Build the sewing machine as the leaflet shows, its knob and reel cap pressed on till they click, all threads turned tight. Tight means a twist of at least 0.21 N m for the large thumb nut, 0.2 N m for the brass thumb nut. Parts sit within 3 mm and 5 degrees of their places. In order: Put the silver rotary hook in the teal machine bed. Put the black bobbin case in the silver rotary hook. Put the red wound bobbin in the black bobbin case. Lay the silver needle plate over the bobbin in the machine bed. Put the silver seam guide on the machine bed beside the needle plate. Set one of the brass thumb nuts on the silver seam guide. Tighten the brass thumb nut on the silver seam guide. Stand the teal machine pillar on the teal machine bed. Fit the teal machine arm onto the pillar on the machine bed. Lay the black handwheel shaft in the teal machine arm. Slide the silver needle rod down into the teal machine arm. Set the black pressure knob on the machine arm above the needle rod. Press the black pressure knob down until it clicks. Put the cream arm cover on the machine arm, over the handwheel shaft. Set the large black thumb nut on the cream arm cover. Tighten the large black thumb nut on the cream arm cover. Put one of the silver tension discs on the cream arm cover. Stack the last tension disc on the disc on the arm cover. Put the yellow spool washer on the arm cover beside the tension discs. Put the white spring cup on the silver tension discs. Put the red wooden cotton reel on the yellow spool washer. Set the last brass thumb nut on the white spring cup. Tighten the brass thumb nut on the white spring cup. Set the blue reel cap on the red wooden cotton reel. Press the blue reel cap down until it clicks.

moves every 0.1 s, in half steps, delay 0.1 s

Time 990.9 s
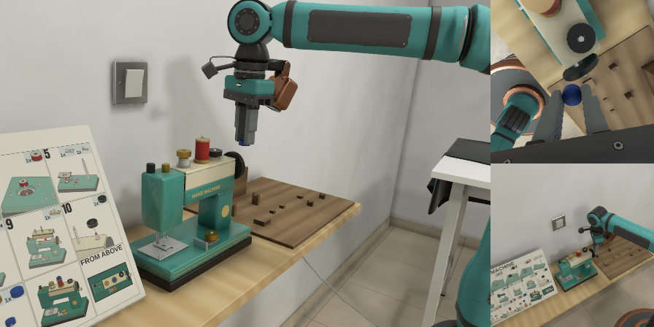C515 R500544457501600501441500581022

R416430429
R431448442
R446468456
R469484475
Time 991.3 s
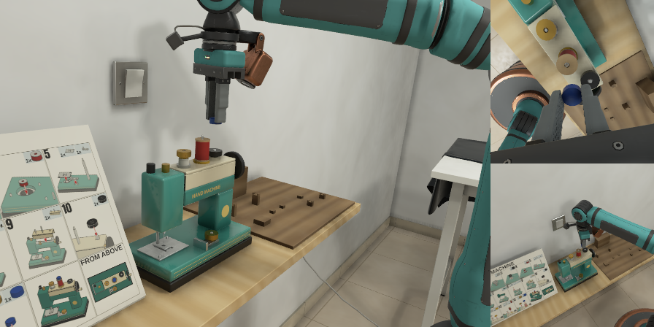C515 R488535447501600501441500581022

hold
R498496496
hold
hold
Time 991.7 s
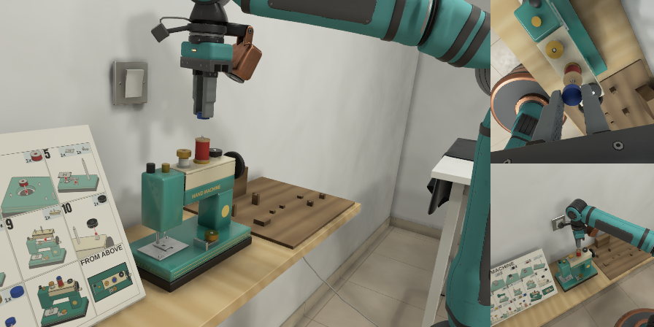C515 R484533444500600500441500581022

hold
hold
R503498502
R505498504
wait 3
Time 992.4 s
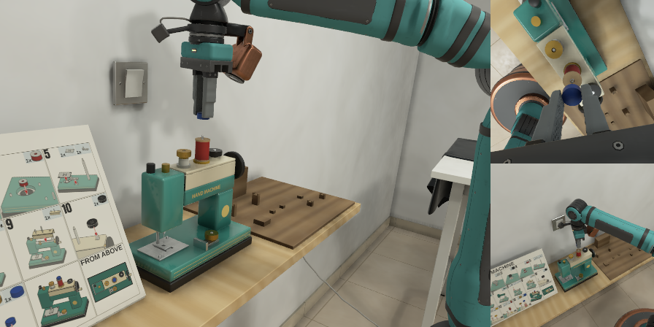C515 R484533444500600500441500581022

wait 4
R503510500
R503522500
R503532500
R503534500
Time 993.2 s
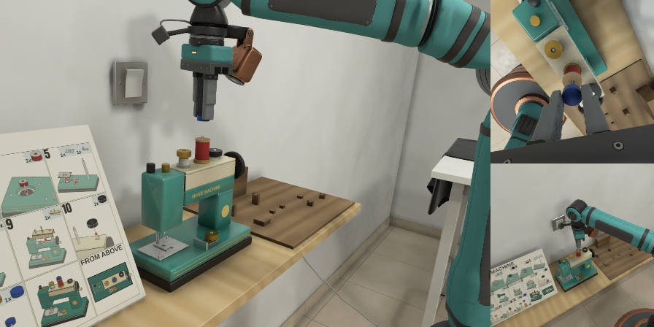C515 R484535444500600500441500581022

R503532500
R503526500
R503520500
R504516501
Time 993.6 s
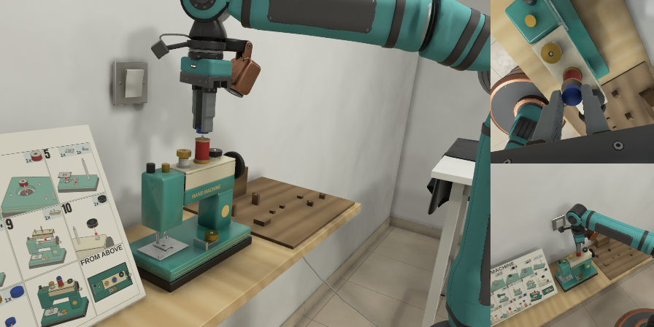C515 R484540444500600500441500581022

hold
hold
hold
R502500501500500500510
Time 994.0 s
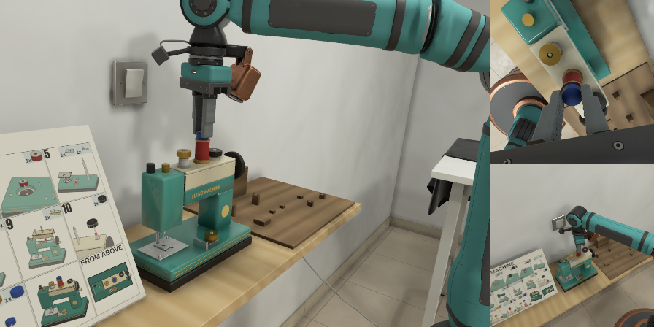C515 R484542444500600500441500581022

R502500501500500500508
hold
hold
R503494500
R504484501
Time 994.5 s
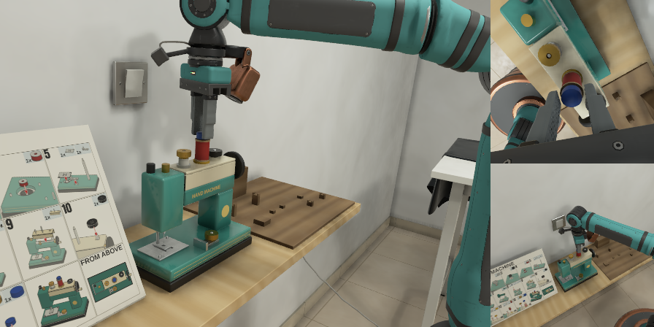C515 R484543444500600500441500581030

R504474501
R504476501
hold
hold
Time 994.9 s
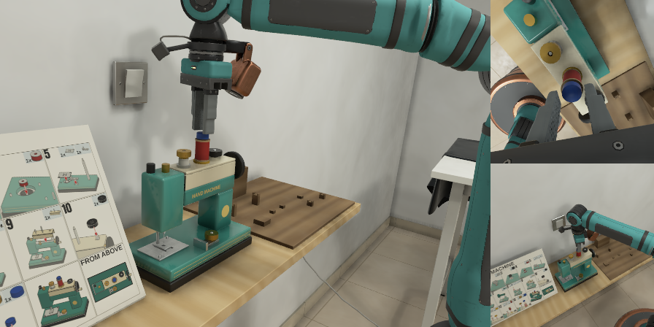C515 R484540444500600500441500581030

hold
R503498500500500500470
hold
hold
hold
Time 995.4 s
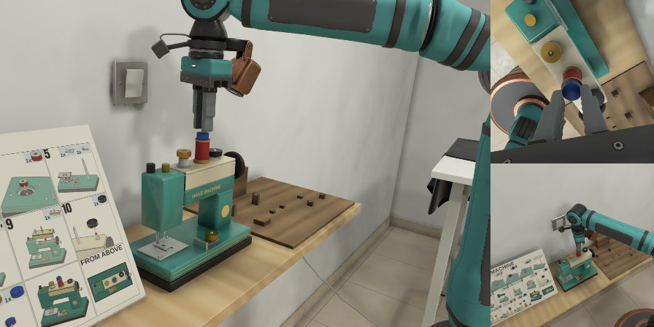C515 R484540444500600500441500581000

hold
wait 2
R503504500
R503508500
R503514500
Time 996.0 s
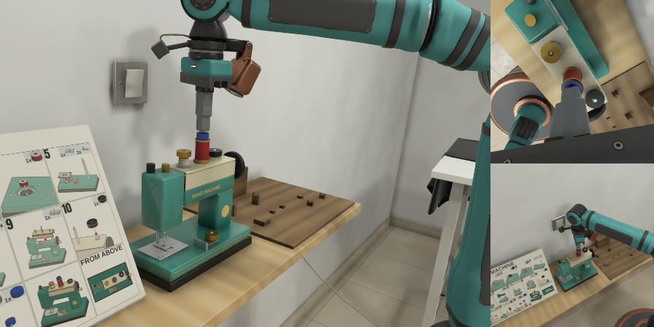C515 R484540444500600500441500581000

R503514502
R503518502
R503524502
R502528501
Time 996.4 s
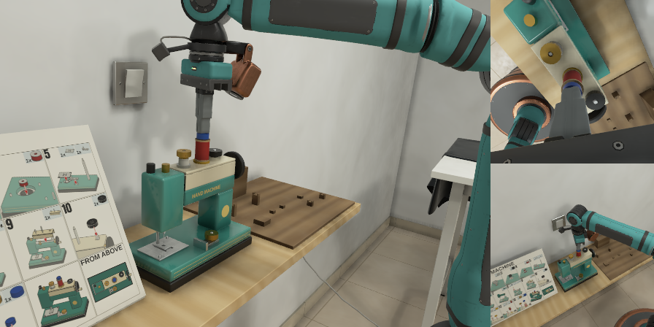C515 R484541444500600500441500581000

R502532501
hold
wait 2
R504514501
R504498501
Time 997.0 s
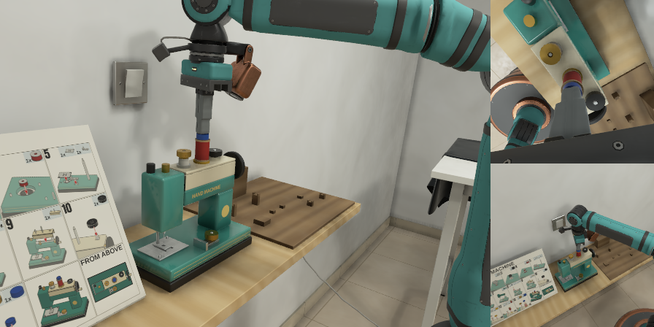C515 R484541444499600500441500581000

R504486501
R504476501
R504474501
hold
